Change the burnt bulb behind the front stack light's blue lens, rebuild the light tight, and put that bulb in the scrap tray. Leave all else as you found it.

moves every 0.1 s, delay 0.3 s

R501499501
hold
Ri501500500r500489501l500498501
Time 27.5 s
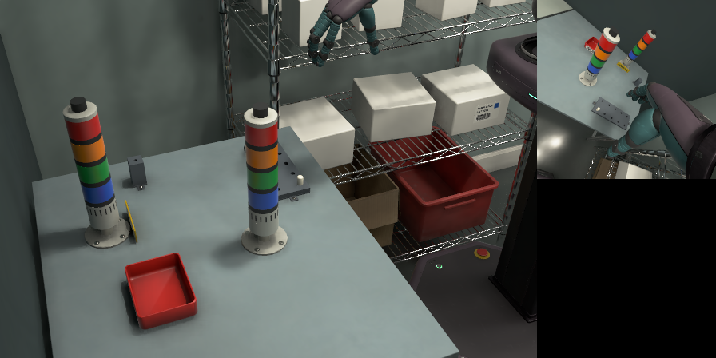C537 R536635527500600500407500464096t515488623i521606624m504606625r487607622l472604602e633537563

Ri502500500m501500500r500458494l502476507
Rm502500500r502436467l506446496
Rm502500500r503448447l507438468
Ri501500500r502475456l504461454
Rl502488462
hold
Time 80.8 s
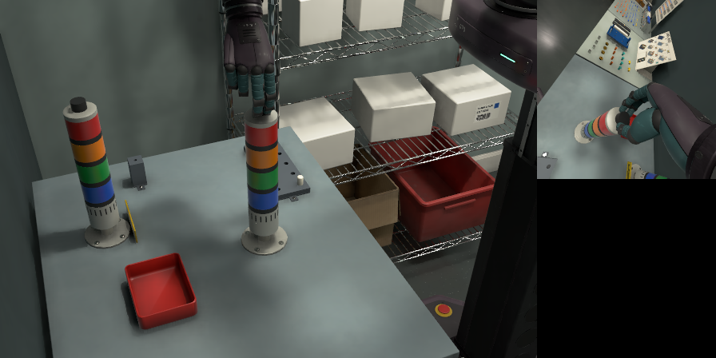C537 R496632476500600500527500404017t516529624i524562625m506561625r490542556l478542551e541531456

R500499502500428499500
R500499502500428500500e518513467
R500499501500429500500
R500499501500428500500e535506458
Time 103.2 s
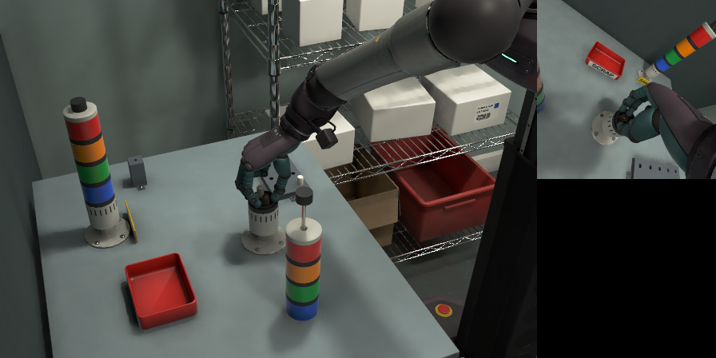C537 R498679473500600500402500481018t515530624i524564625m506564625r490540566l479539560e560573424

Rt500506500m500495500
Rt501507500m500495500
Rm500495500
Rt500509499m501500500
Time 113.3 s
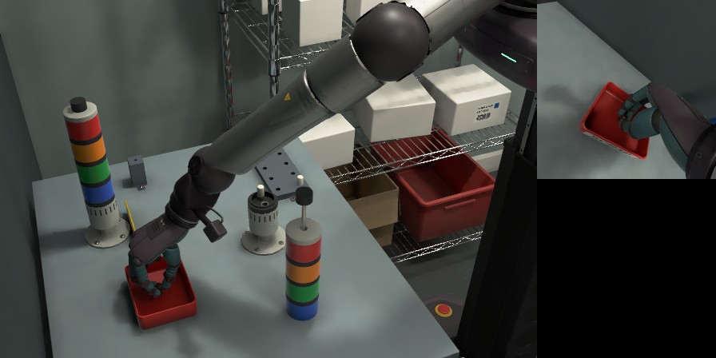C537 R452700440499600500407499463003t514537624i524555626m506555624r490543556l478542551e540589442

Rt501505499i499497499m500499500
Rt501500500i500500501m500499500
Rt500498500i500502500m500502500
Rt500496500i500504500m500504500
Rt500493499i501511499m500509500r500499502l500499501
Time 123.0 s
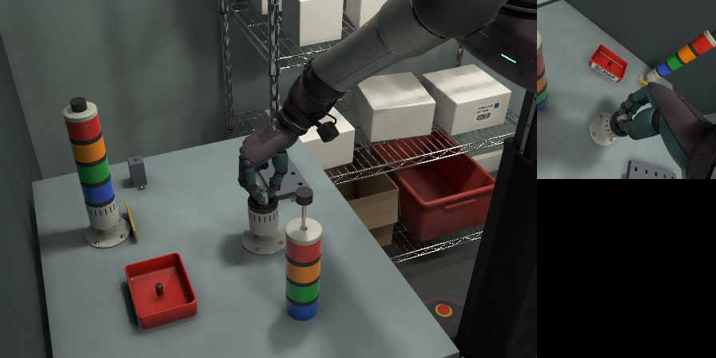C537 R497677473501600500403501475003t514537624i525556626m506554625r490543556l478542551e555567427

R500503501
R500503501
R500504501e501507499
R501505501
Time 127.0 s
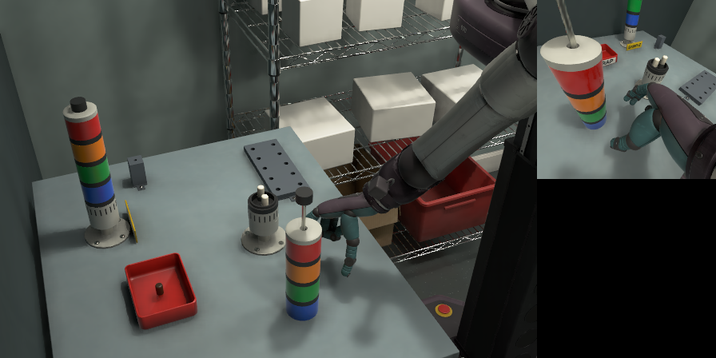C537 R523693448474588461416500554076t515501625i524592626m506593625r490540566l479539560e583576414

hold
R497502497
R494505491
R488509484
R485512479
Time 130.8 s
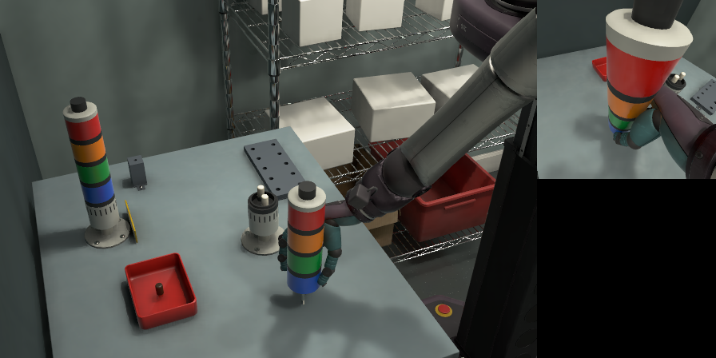C537 R514685434475589462416500555049t514513625i524577626m506577625r490542556l478541551e587565413

Rt504533492i498482497m500483496
Rt504529494i498485497m500485496
R501496502t503522496i498488498m501489497r500500499
R501493502t502517497i498491498m501491498
R501486502t501513499i499492499m501493499
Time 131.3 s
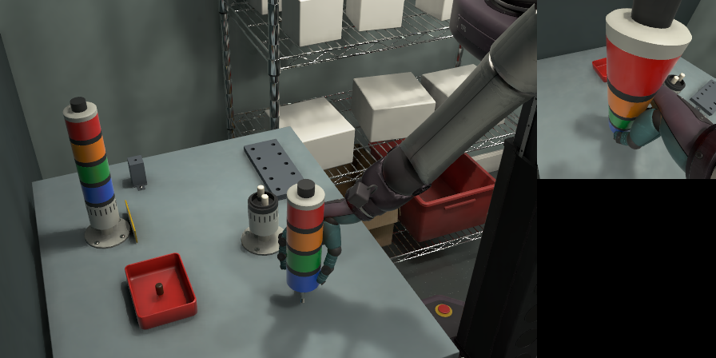C537 R514684434475589462416500555048t514514625i524577626m506577625r490543556l478542551e586564414

R500478502t501512499i499493499m500494499
R500468501t502519498i499491499m500492498
R500457501499500499500t503529494i499487497m500488496r500500501
R500450503t503536491i498483497m500484495
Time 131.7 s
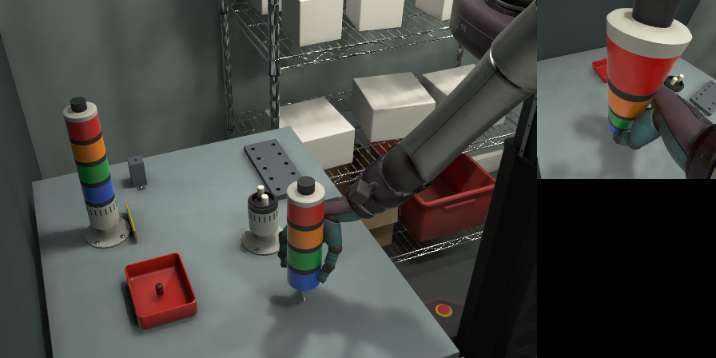C537 R514683434475589462416500555049t515513624i524577626m506577626r490543556l478542551e586562414

R498448508e501449516
R496453515499500500500t503533492r500501499e496455518
R493462524t503531493i498484497m500485496e485462520
R488473535499500500500t502527494i498486497m500487496e469471523
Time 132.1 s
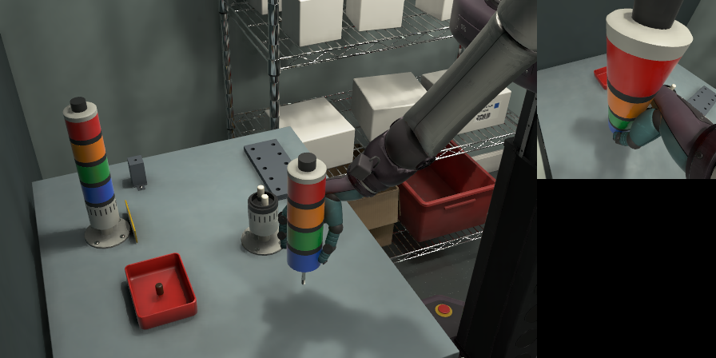C537 R514670434475589462416501555048t515513625i524577625m506576625r490543557l478542551e587549416

R483484546t502523496i499488498m500489497e456481525
R479492555t502519497i499490498m500491498
R478496561t502518497i499491498m500492498
R478498562t501517498i498491499
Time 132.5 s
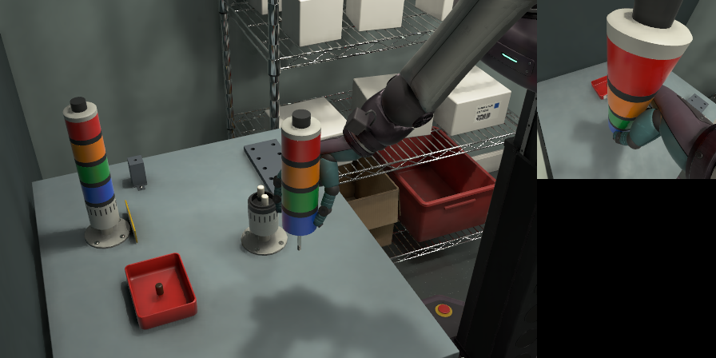C537 R511657441476589461416501555048t515513625i524577626m506576625r490543556l478542551e582536423

R480498559t502521497i498490499m500491498e448502535
R482498551t502529494i498486497m500487496e458503531
R486498543t503533493i498484497m500485496
R489499533t502531493m500486496
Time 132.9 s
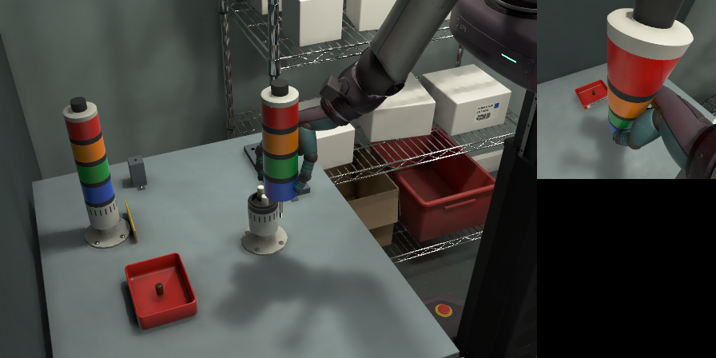C537 R504655459476589461416501555049t515513624i524577625m506577625r490543556l478542551e563533433

R493499524t502530493i499485497
R496499515t502529494
hold
Rt503527495i498486498m500487497
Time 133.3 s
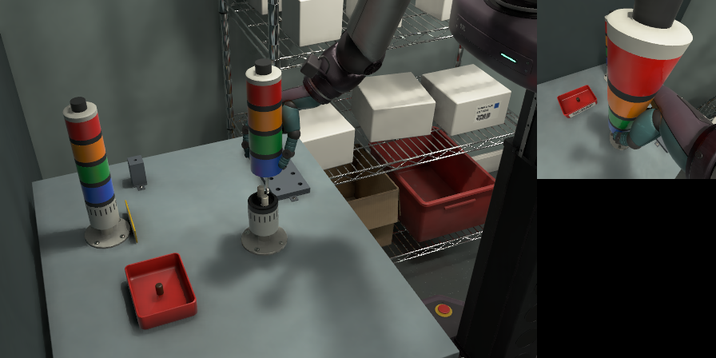C537 R498655474476589461416502555048t515513625i523577626m506576625r490543556l478542551e550534442

Rt502525495i498488498m500489497
Rt502523496
Rt502522496i498489498m500490497
Rt502521497m500490498
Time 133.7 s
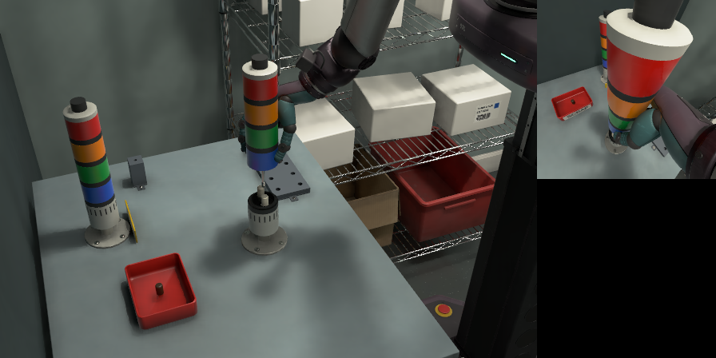C537 R497655478476589461416502555048t515513625i524577626m506576625r490543556l478542551e548534445

R500501501
R500505500500500501500t502523496i499488498m500489497
R500511500t502526495
R501517500501500501500i499487498m500488497
R501521501t503527495
R501523501e495529490
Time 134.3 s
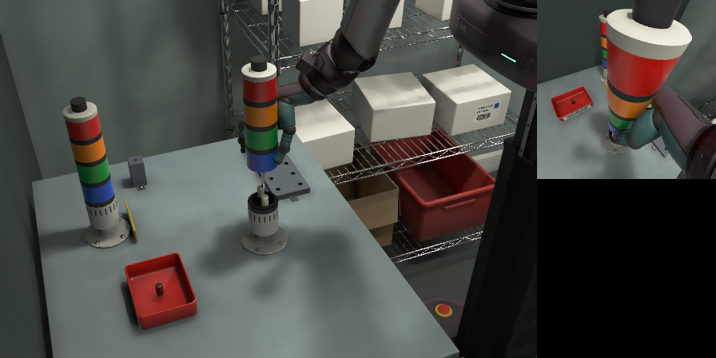C537 R496657477475589461416501555049t515513625i524577626m506576625r490543556l478542551e547535445

R501524501t503526495e494529492
R501525501
R501525501
R501524502
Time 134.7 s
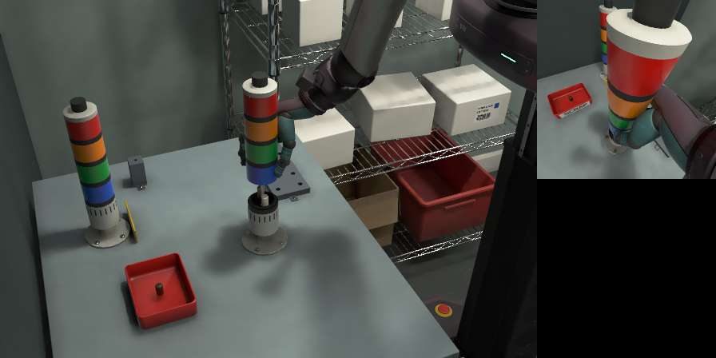C537 R496664477475589462416500555048t515513625i524577626m506576625r490543556l478542551e545543442

R501519502
R501512502t502525496m501488497
R501506501
R501502501
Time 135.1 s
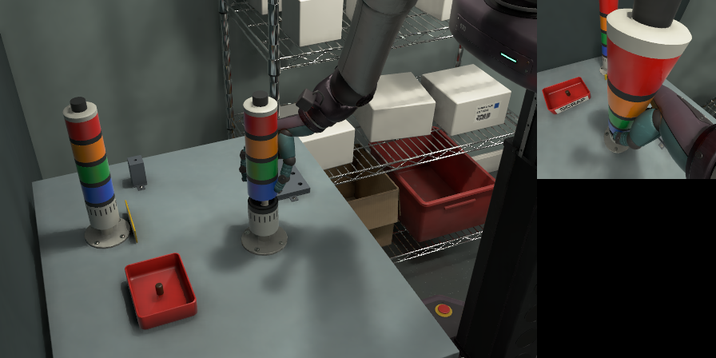C537 R496673477475589462416500555048t515513624i524577626m506576625r490543556l478542551e543552440

hold
hold
Rt502524496i498488498m500489497
hold
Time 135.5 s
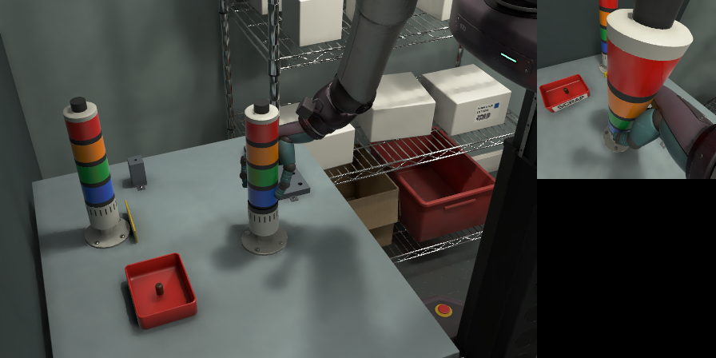C537 R496675477475589462416500555048t515513625i524577626m507576625r490543556l478542551e542556440

R501500501
R500502502
R500504502
R500505502
R501505501
R501503501
hold
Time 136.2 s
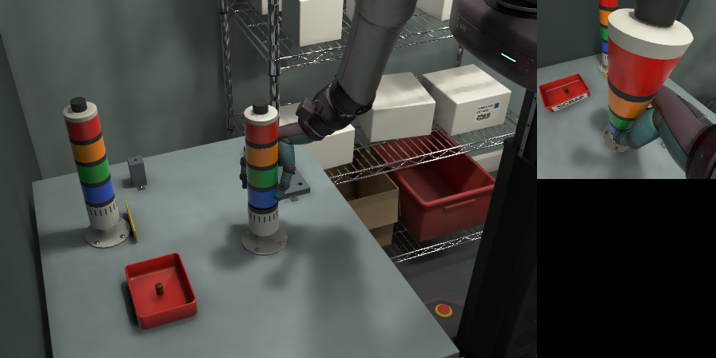C537 R496676477475589462416500555049t515513625i524577626m507576625r490543556l478542551e542557440

Rt502525496
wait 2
R501501501t501513499i499494499m500494499
Rt500499500i500499500m500499500
Rt500498500i500502500m500502500
Rt500496500i500504500m500504500
Rt500491500i499512500m500512500r500499502l500499502
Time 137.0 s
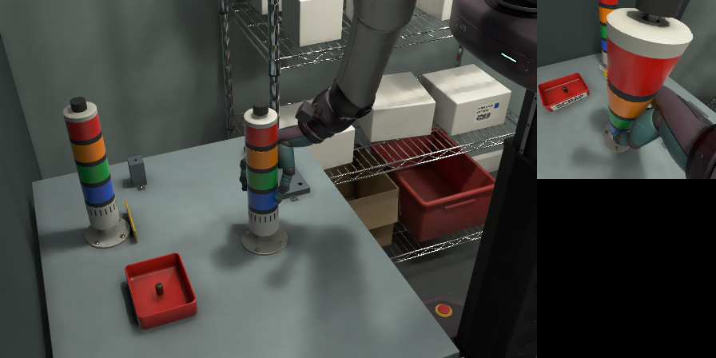C537 R496677477475589462416500555050t515512625i524577626m507577626r490543556l478542551e542558440

Rt500488499i499516499m500517499r500498505l500499504
Rt500492500i500511500m500512500r500499504l500499503
Rt500497500m500505500r500497504l501499505
Rt500501500r500498504
Ri500499500l501499504
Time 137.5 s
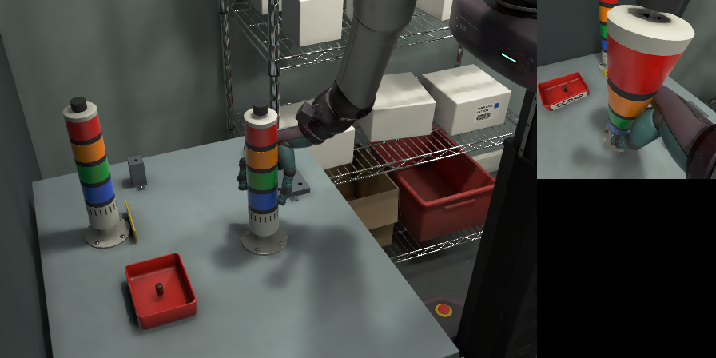C537 R496678477475589462416500555070t515503625i523588626m507588626r490542558l478541553e542558440

R501496502l500500502
R503491505r500500502
R506480510l500500501e503485501
R510468516e503473505
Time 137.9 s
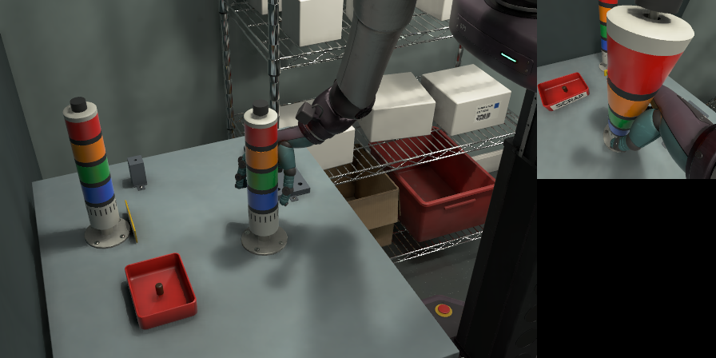C537 R496678477475589462416500555077t515501624i524593626m507593625r490540563l479539558e541558440

R513455519500497500500r500501501
R514446520502493500500
R511443517503488499500
R507445511505483498500e513446520
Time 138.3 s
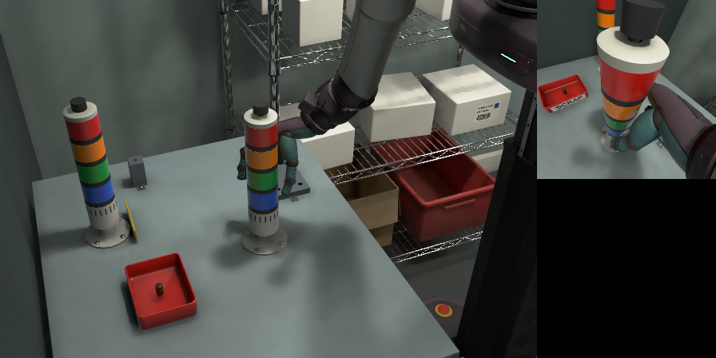C537 R497674479475589462416500555076t515501624i524592626m507593625r490540565l478539559e542554441

R504449507506480498500e515448520
R503452504506477498500e518450520
R502453502507477498500e521451523
R501454502507476497500e525452523
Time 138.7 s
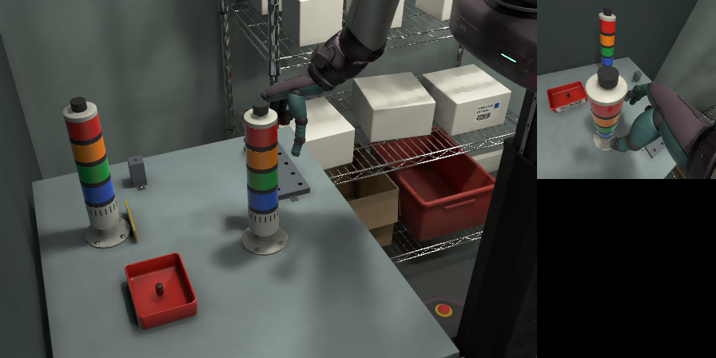C537 R501654485480590462411499545076t515501624i524592626m507593625r490540566l479539560e544537447

R499460499509477498500e527459517
R497470494512479498500
R493482487515480499500
R490492482517482500500
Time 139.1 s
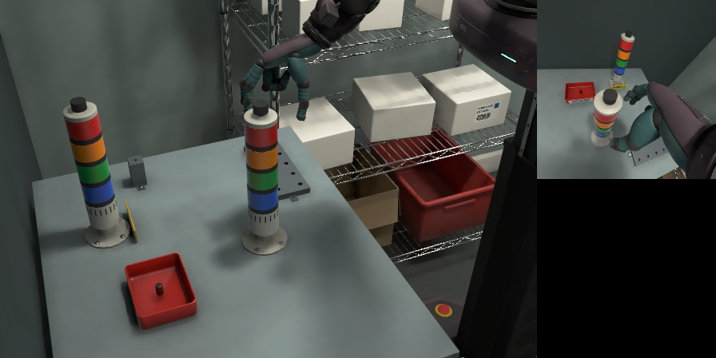C537 R502641486490593465403498524076t515501624i524592626m507593625r490540566l479539560e551520454

R488498480517484501500
R489501480517486501500
R491502484514488501500
R494502488510491501500
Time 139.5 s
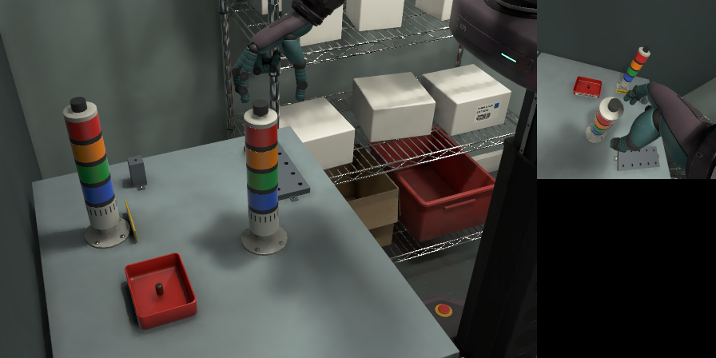C537 R501631483500598480400499496076t515501624i524592626m507593625r490540566l479539560e560512454

R496501494506495501500
hold
hold
hold
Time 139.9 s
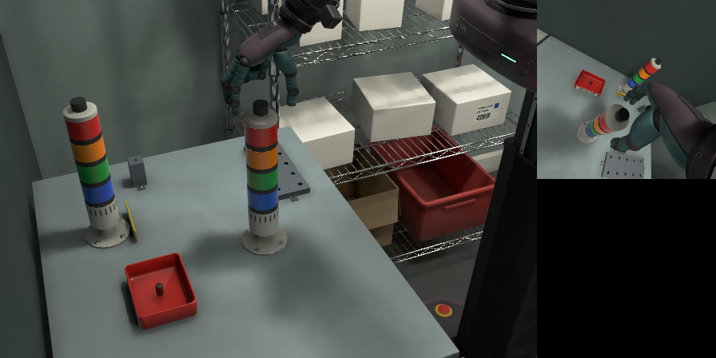C537 R497632477500600497402500482076t515501624i524592626m507593625r490540566l479539560e564513449

R500499501501499500500t500507500i500495500m500494500
Rt500513500i500489500m500488500
R500498500501497500500m500488500
R500499501500495500500t500511500i500490500m500488500e497502499
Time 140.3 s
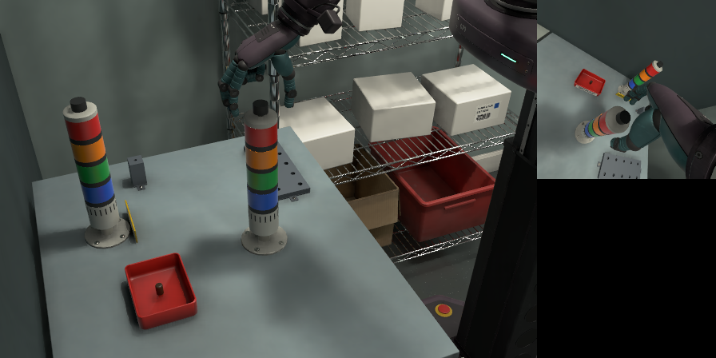C537 R497632477500600500402500480076t515501624i524592626m507593626r490540566l479539560e565514448

R500499501500488500500t500510500i500488500m500488500e493504502
R501500502500481500500t500502500i500498500m500498500
R501499501500469500500t501516497i499492498m499492497r500500498l500500498
R501499501500457500500t500503500i500496500m500498500r500499500l501500500
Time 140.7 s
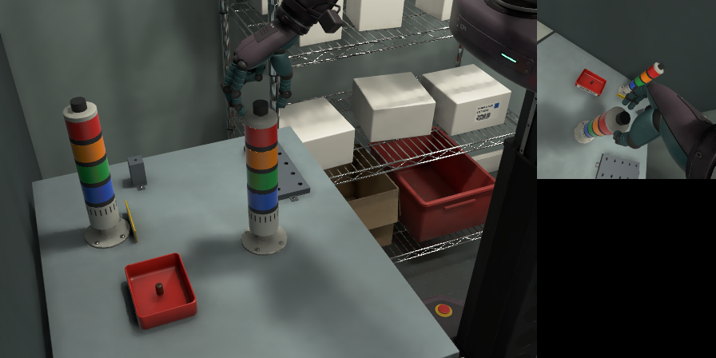C537 R496632476500600501403500476048t515515624i524580626m507578626r490540566l479539560e565514448

R500499502499446500500m500497500r500500501e463513521
R501500502499439499500t500509498i500493499m500494499r500500499l501500500
R501500502499435499500t500498500i500500499m500500501r500500501l500500501
R502500502499434499500i500501500m500501501
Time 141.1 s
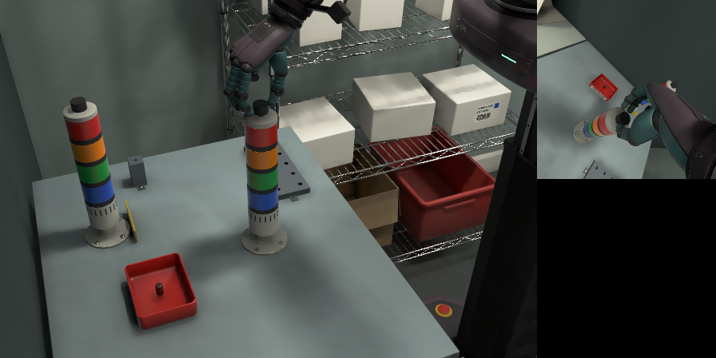C537 R496632476499600501419500442031t516525624i523572625m506571625r490540565l479539559e560515451

R501499502499433499500t499495501m500503501r500500501
R502500502500433499500e474528507
R502500502500433499500
R502500501500433499500
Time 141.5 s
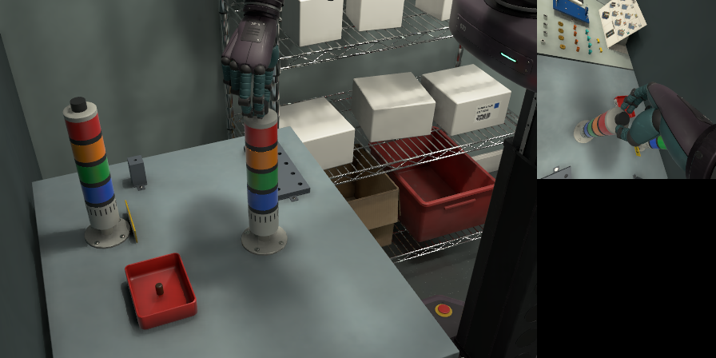C537 R496632476499600501479501402032t516523624i524571625m506571626r490540566l479539560e547521458

R501499501500434499500
R501499501500434499500
R500499501500434499500
R500499501500435499500
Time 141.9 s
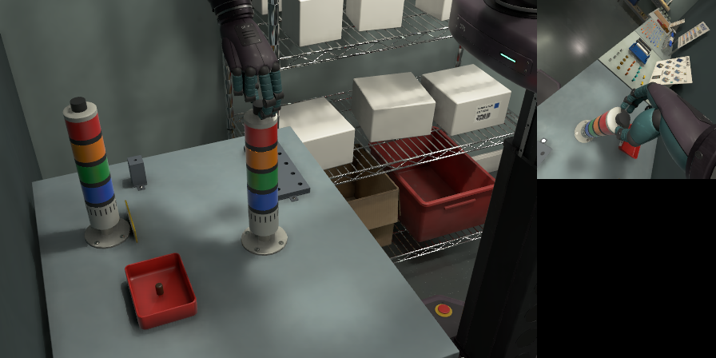C537 R496632477499600501554501416034t515522624i524571625m506571625r490540566l479539560e540529459

R500499500501441499500
R501499500501451499500
R501500500501468500500
R501500501500483500500
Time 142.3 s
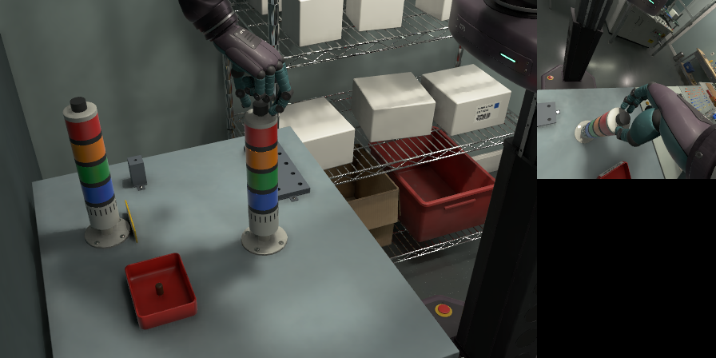C537 R496632477499600500597501475034t515522624i524571625m506571625r490540566l479539560e539535455

R500500501
hold
hold
hold
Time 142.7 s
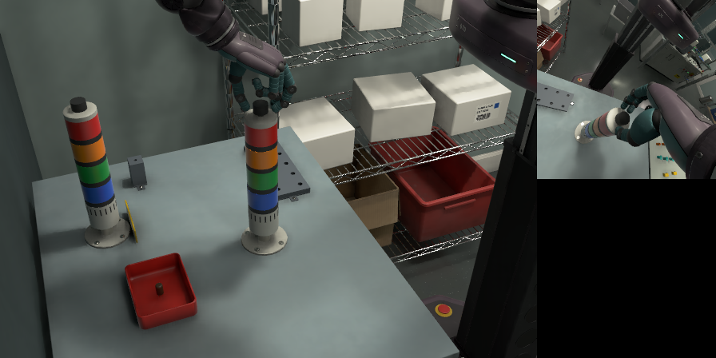C537 R496632477500600500599500511034t515522624i524571625m506571625r490540566l479539560e542536449

Rt500512500i500489500m500489500
R502500501500501500500t500506499i500497499m500498499r500500499l500500499
Rt500504500i500496500m500496500r499500500
R502499501500502500500t500503499i500498499m500498499
R501499501500504500500t501512497i499493499m500493498r500501498l500500498
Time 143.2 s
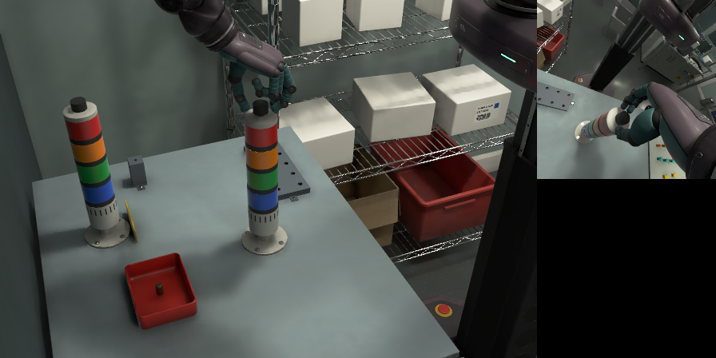C537 R496632476500600500599500512030t515524624i524569626m506569625r490540566l479539560e542537449

R501499502500508500500t502521494i499489497m499490496r501500497l501500497
R501499502500515500500t502523493i498489497m499491497
R501499502500523500500r500500497l501501497
R502499501500535500500r500500497
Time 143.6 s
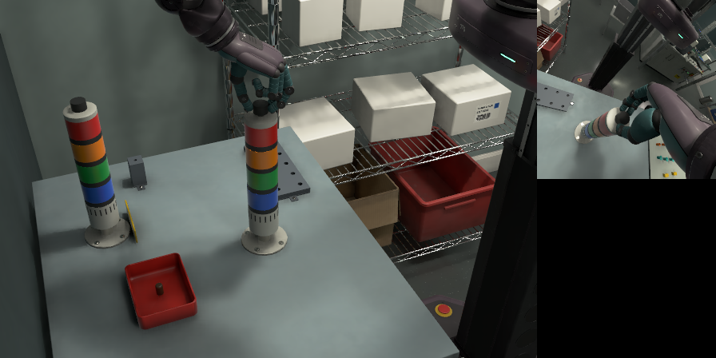C537 R496632476500600500599500510021t515528624i524564625m506563624r490540566l479539559e542536449

R502499501500545500500m500492497l500500498
R502499501499556500500r500500497l500500498
R502499501499563501500
R501499501499567501500t504522492r500501497l500501498
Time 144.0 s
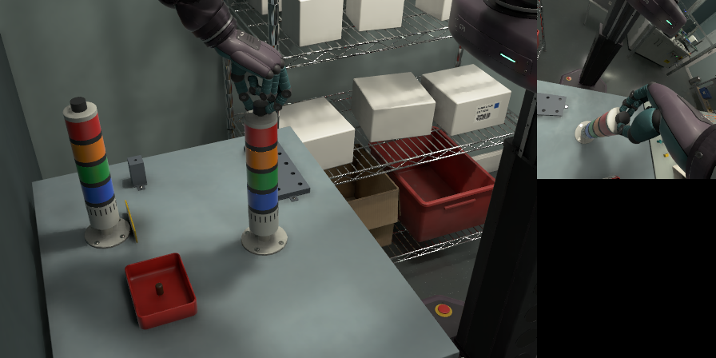C537 R496632477500600501599500486018t514529624i523563625m505562624r490540562l479540555e540536452

R501499501500569500500
R501499501499570500500
R501499501499570500500r499501498l500501499
R502499501500570501500
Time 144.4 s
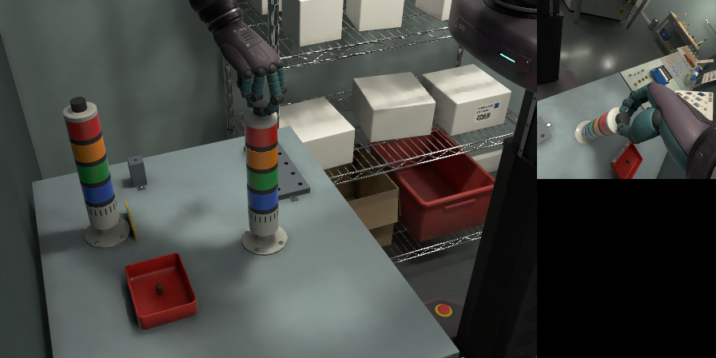C537 R496632477500600501569501428018t514529624i523562625m506562624r491540559l479540553e539532458

R502499501500570500500e528476487
R502499500500570500500
R501499501500570500500i499490497r500502499l500500499
R502499501500570501500
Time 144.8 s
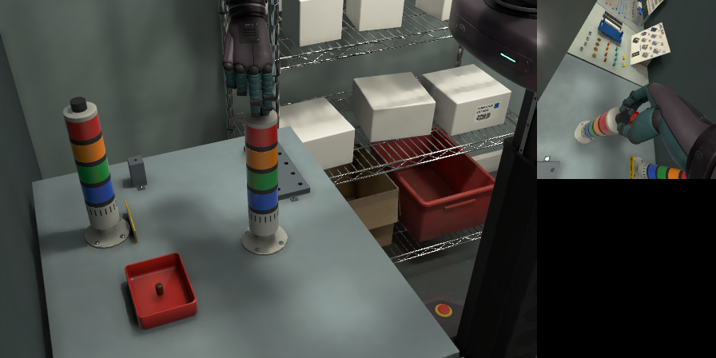C537 R496632477500600500497500400018t514529624i523563625m506562624r490541557l478542552e544524459

R502499501501570501500e547484471
R502500501501570500500
R502500501501570500500
R502499501500570501500
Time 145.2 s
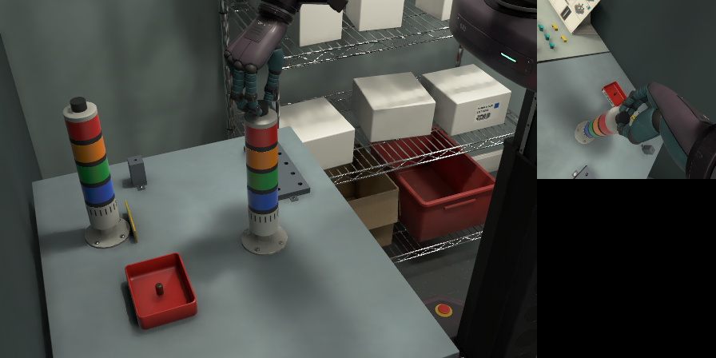C537 R496632477500600500426500433018t514529624i524562625m506562624r490543556l478542551e555517453

R502499501500570501500
R501499501500570501500
R501499501501570500500e496498505
R502499501501570499500t505522493
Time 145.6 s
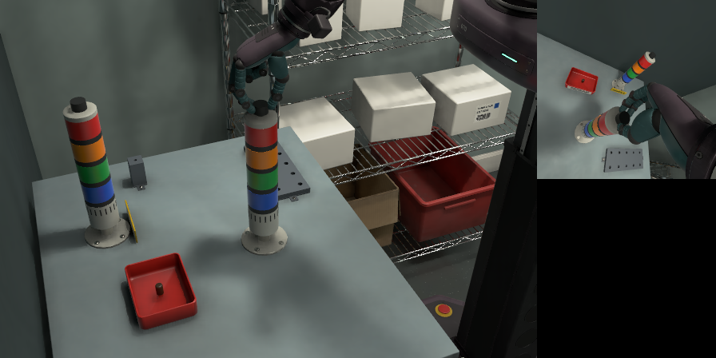C537 R496632477500600500400500506017t514529624i524562625m506562624r490543555l478542551e569512446

R502500501500570499500
R502500501500569499500
R502500500500569499500e467526498
R502500500500569499500
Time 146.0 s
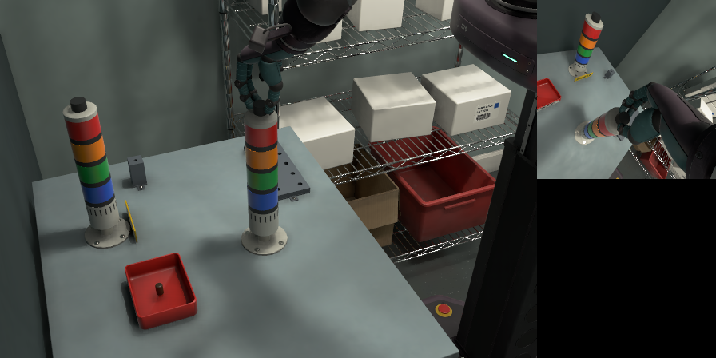C537 R496632477499600500435499576018t514529624i524562625m506562624r490543555l478542551e570511447

R501500500499570500500
R501500501499570500500
R501500501499570499500
R501500501499569499500t505522493i497490496
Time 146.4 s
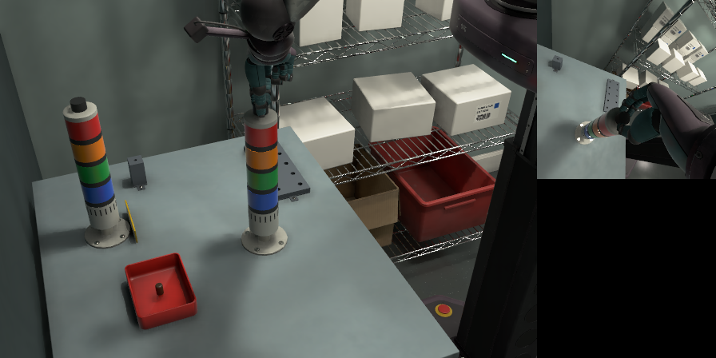C537 R496632477499600500508500600017t514529624i524562625m506562624r490543555l478542551e561519446

R501500501499568499500
R501500501499561499500
R501500502499554499500
R502500502499548499500e486513509
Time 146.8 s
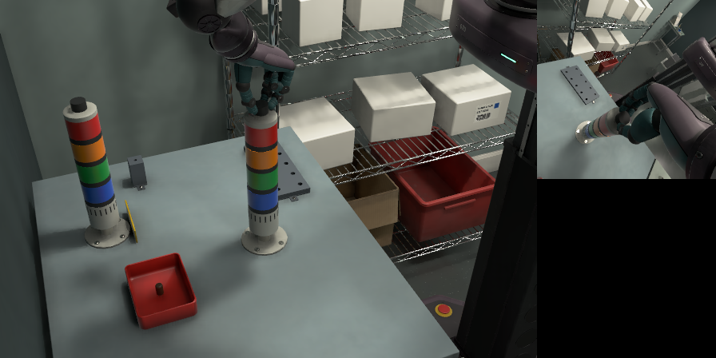C537 R496632476499600501577500563017t515529624i524562625m506562624r490543555l478542551e548528450

R502500502499543499500e494527486
R502500502500538499500e500548464
R502500501500531500500e503562456
R501499501500519501500e503551467
